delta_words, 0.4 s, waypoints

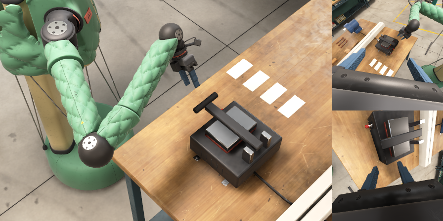R 54 1507 1230, 36 85 -39, 58 -53 -62, 50. L 212 1123 1627, -6 57 -82, -88 35 31, 110. Camera 2688, -2 81 59, 100 3 0

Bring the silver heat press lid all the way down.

done
